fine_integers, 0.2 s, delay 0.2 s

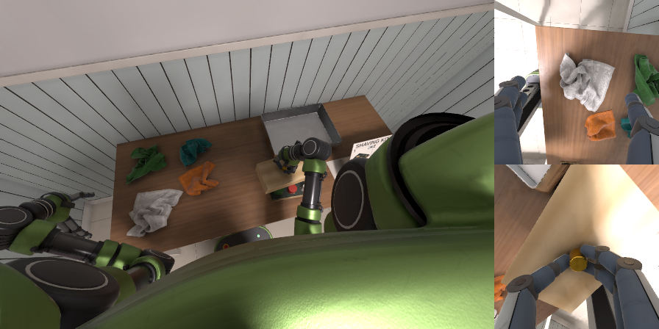R 358 -282 191, 0 1 -100, -71 -70 -1, 10, tips 0 -15 144, 12 13 146, -12 11 146. L 369 488 289, 0 0 -100, 100 -8 0, 126, tips 0 75 145, 12 -74 147, -12 -74 147. Base. Camera 91 -18 935, 41 -13 -90, -31 -95 0
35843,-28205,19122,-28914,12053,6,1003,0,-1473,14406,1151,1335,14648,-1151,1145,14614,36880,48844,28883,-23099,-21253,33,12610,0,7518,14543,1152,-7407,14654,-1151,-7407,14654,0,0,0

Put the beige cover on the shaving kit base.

32010,-32215,18326,-27988,14252,16,0,0,1135,13006,1151,-1254,13351,-1151,-1049,13520,36863,48862,28878,-23102,-21256,38,12610,0,7520,14542,1151,-7410,14652,-1152,-7410,14652,9,23,2
